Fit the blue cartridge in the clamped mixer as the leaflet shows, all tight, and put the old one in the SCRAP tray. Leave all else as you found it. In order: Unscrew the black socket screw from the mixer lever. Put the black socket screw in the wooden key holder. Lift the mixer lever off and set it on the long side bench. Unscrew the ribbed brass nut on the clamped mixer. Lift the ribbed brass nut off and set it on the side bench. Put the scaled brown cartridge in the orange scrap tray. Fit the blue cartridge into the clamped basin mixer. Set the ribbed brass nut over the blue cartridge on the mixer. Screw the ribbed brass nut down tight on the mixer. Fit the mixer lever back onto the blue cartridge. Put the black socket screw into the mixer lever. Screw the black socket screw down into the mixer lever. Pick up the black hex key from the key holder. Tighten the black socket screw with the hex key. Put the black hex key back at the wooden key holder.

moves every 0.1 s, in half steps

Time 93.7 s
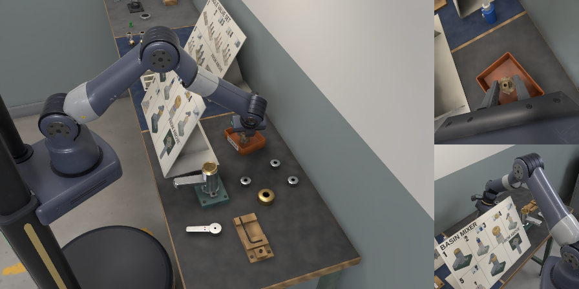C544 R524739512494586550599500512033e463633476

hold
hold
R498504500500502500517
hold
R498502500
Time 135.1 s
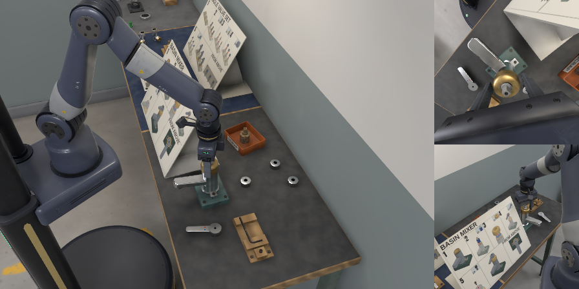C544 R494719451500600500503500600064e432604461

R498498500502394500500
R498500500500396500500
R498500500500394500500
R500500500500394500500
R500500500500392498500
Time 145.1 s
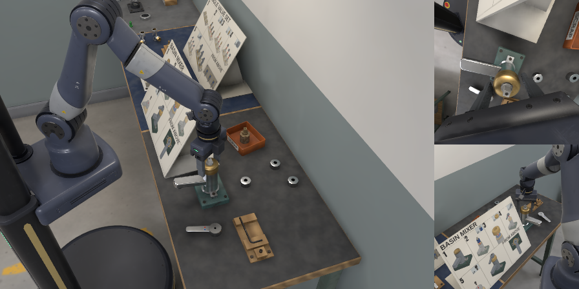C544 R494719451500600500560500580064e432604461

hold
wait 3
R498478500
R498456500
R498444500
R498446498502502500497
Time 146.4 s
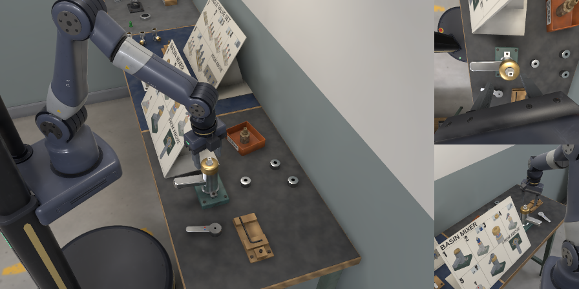C544 R493708446505599510583490554061e424600458

R493526462520564493500
R495526462518566494500
R497522464518564492500
R495524462520564491500
R495524460520562491500
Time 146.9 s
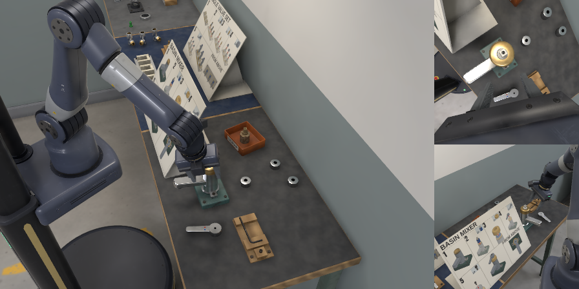C544 R492714436520596519598480501061e423601451

R497524458518564494500
R497522460518566494500
R497522460520566491500
R495524460518562492500
R495526460518562494500
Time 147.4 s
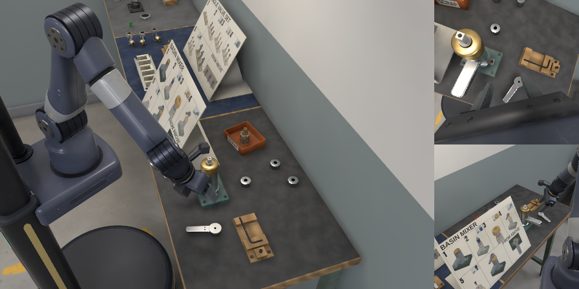C544 R491720425538591519578479442061e423603444

R497526462520564493500
R497528468520564491500
R497530472518564492500
R499536480518564494500
R502538486518560494500
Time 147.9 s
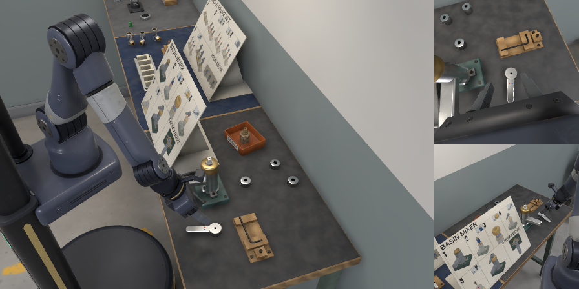C544 R490730416553585506524492403061e426606438

R502536492516552494500
R500526496510538496500
R500512498504520498500
R500502500502508498500
hold
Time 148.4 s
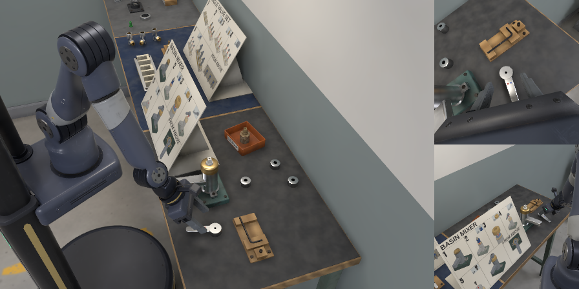C544 R490736414556583497494500400061e431609436

hold
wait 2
R500500502
R502500502
hold
hold
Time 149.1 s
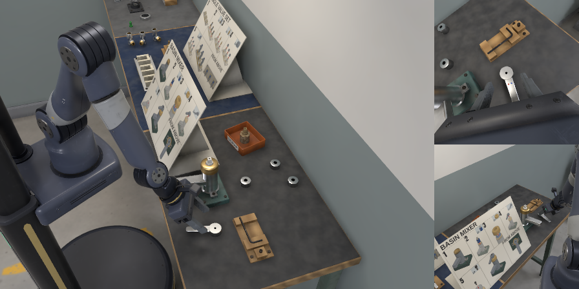C544 R491736415556583497494500400061e431609437

hold
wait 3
R516516500
R530532499
R532536499
R526528499
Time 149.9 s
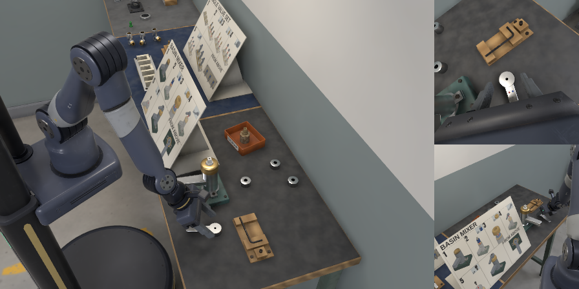C544 R496742414556583497494500400061e437614434

R518526500
R510526500500500500460
R504514500500500500460
R500504500500502500460
R498498502500502500460
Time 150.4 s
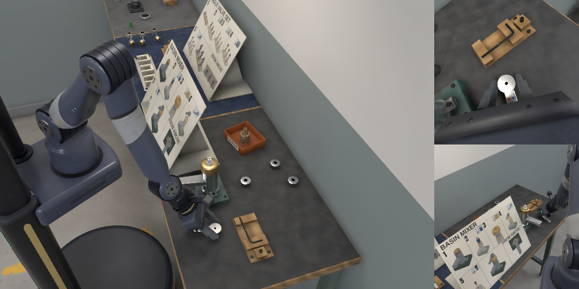C544 R498746414556583497493500400041e441618433

R498500502500500500460
hold
hold
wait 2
R500478500
R500458500
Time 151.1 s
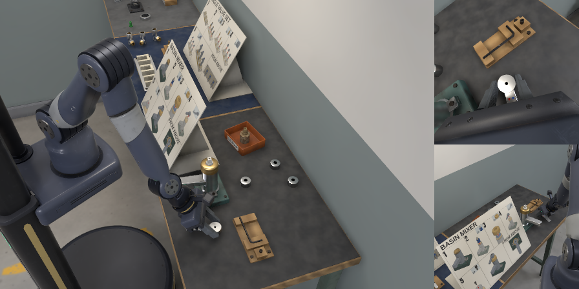C544 R499743414556583497493500400040e440617433

R498448502
R498446502
R498446502
R498448502
R498448504500498500500
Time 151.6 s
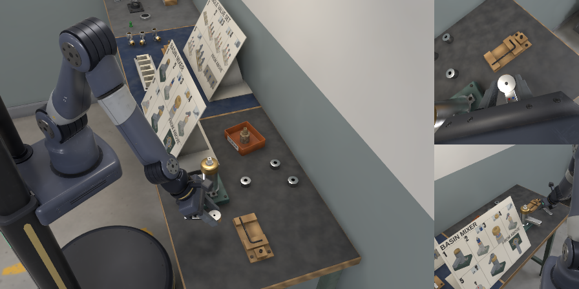C544 R498729414556583496493500400040e431608439

R496446508
R494450516500496500500
R491452524500494502500
R487454534500492502500
R483454546500488500500
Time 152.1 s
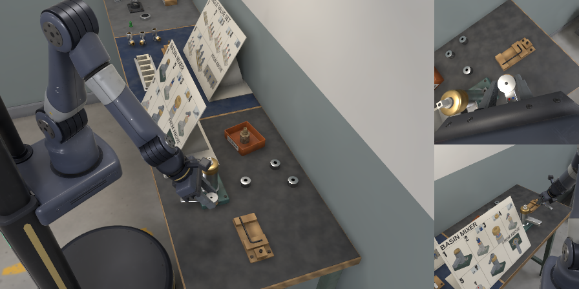C544 R496716420556583499499500400040e421601447

R478454569500482500500
R470460587500478500500
R466464595500474500500
R468470593502474500500
R472476579502478500500
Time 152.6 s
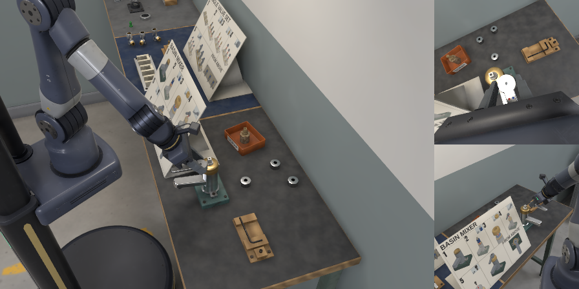C544 R488706443555583511520500402040e406595459

R479484557502484500500
R489490532
R496496510500498500500
hold
hold
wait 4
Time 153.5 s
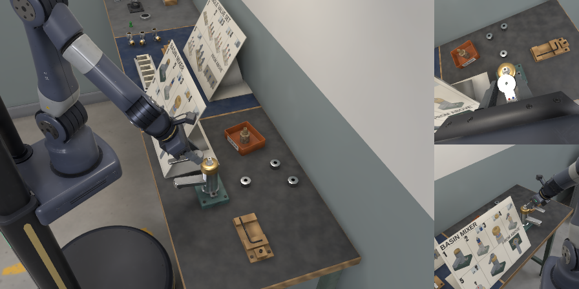C544 R486705449554583514525500403040e402593462

R520502505
R536506509
R540506509
R536504509
R522506505
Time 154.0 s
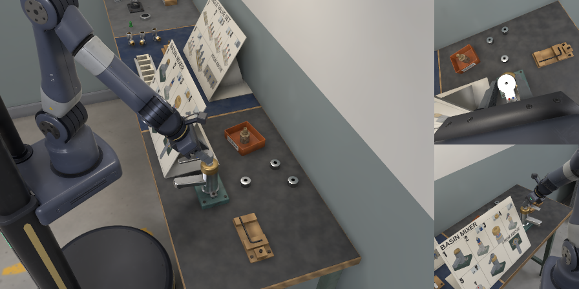C544 R494706451554583514525500403040e408595461

R508506502
R500510500
R498514500
R498516500
R498514500
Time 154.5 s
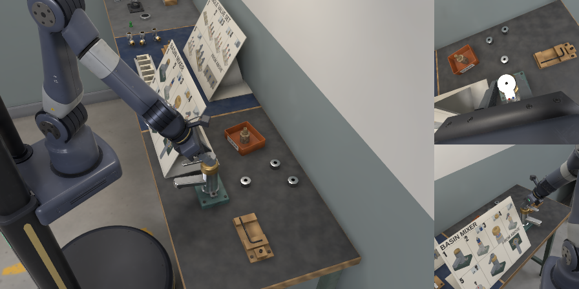C544 R495709451554583514525500403040e412596460

R500508500
R500504500
hold
hold
R500504500500500500517
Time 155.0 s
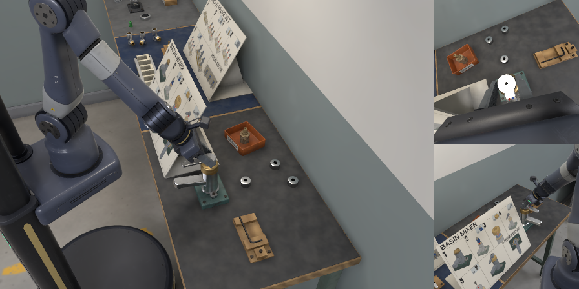C544 R495710451555583514525500403040e413596460

hold
hold
hold
hold
hold
hold
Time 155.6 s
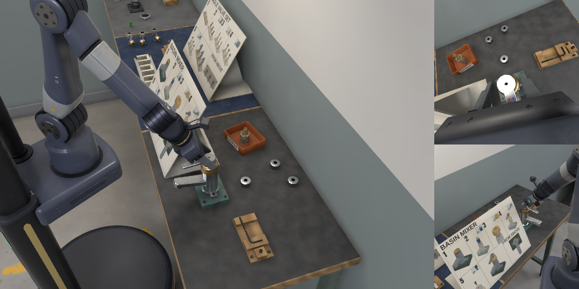C544 R495711451555583514525500403057e413596460

R500478500
R498456500
R500446498500498502500
R504450494498490502468
R515466480492474500500
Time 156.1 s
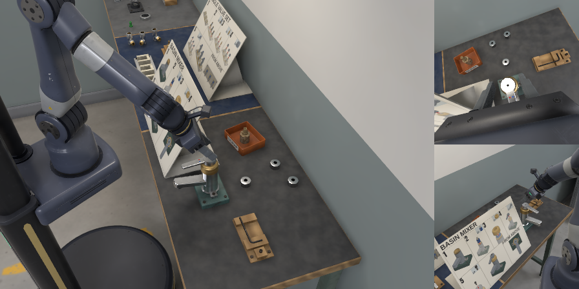C544 R496700450553583516530499405049e406594462

R525488465486458500500
R533508453482446500500
R535522447480438499500
R535530447480436499500
R535532447480436501500
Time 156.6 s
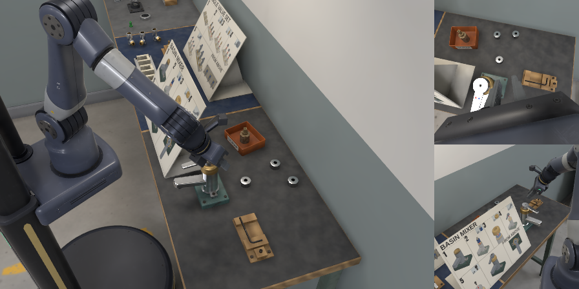C544 R505704437542587527574485435025e419599452

R535532445480436501500
R535530445480436501500
R535530445478438499500
R535530445478436499500
R533530445480438501500
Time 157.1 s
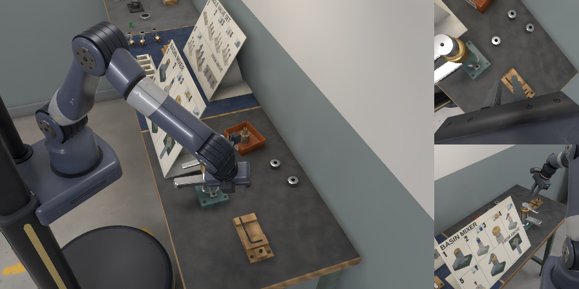C544 R514712422523592530597478493025e437611441

R533530443480438501500
R533530443478436499500
R535530443478436499500
R535530445480438501500
R533532443480438501500
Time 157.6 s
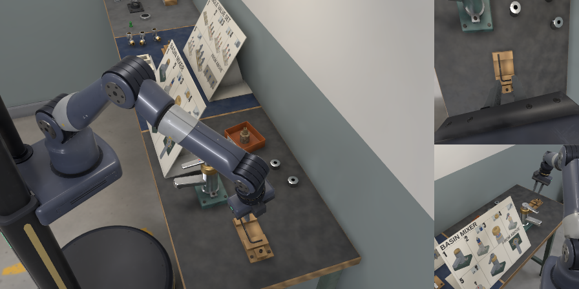C544 R524721406507597521583482553025e451628432

R531534445478436499500
R529536449478438499500
R525542457480438501500
R519548465480438501500
R510544482482450498500
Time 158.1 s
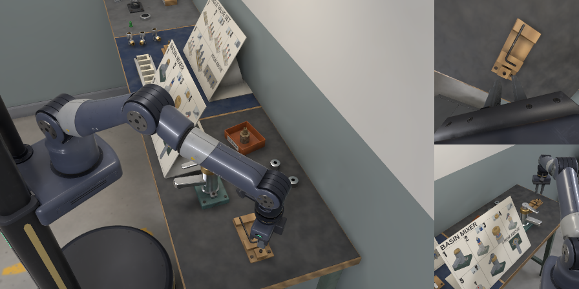C544 R531731395500600506545494589025e460644429

R502538494486462498500
R498522500492478500500
hold
hold
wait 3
R496498502
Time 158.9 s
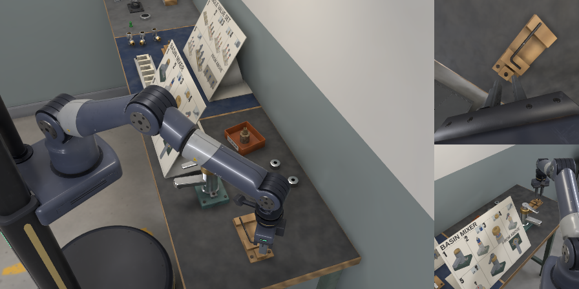C544 R531737394499600500528500596025e462646430

hold
hold
hold
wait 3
R494514502500500498500
R490528504
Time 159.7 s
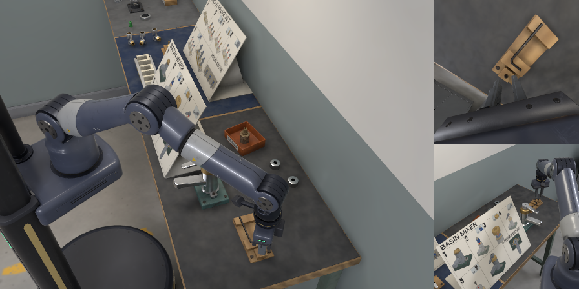C544 R530739394500600500528500596025e461646430

R490530502
R494522502500500500476
R498510502
hold
R498500500
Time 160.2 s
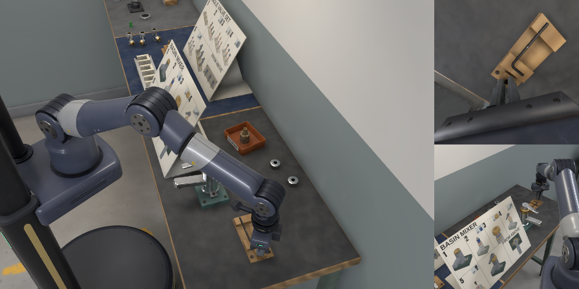C544 R530743394500600500528500596010e462647430

hold
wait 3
R498500502500502500500
hold
R498500502500500500500
hold
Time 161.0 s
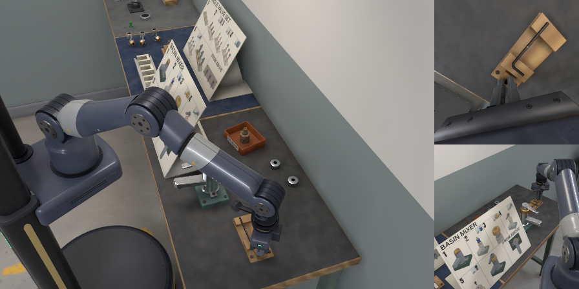C544 R529743394500600500528500596009e462647429

R498488502
R498470502
R496454504500496500500
R492450510500492500500
R483450528500478500500
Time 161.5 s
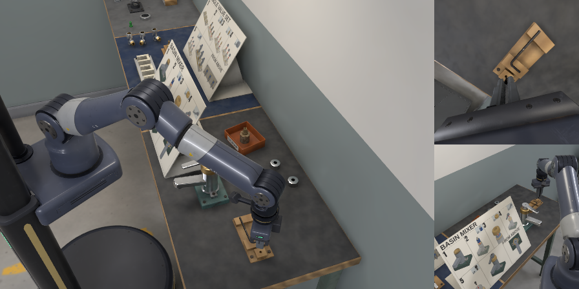C544 R528734396500600500524500597009e460642431

R471452549500458500500
R460450567500442500500
R456450575500434500500
R454452575500434500500
R454452575500432500500
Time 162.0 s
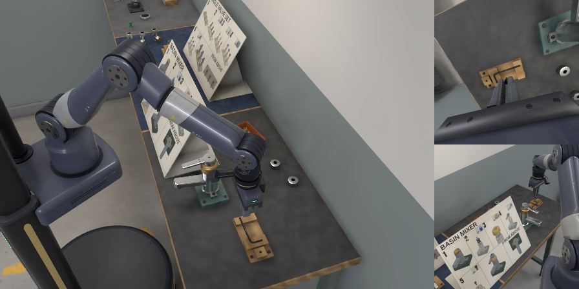C544 R519722412500600500474500597009e450623441

R454450575500432500500
R454450575502434502500
R454450577502432502500
R452450579500430500500
R452450579500430500500
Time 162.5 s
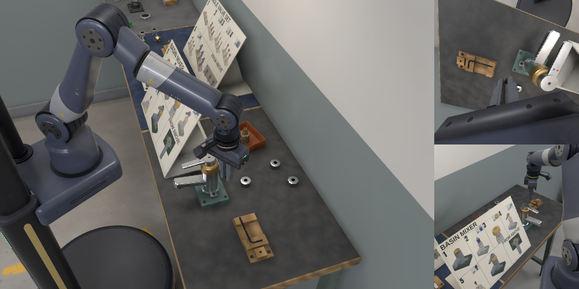C544 R505708434501600500417501556009e436607454

R454452575500432502500
R456456573500432502500
R458460571502434500500
R465476557502442500500
R477500537500452500500
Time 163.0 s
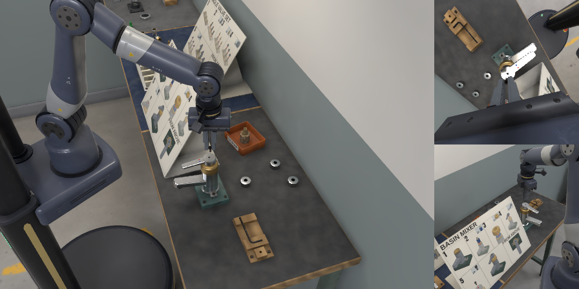C544 R494699452500600500400500500009e422599463

R490512516500468500500
R496508506
hold
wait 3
R500500498
R502500498
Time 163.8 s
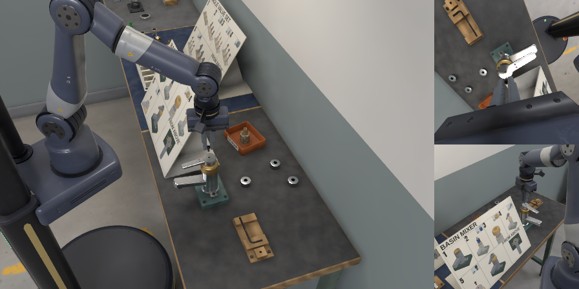C544 R494700453500600500400500491009e421599463

hold
R500500500
hold
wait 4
R500508490
R500516482
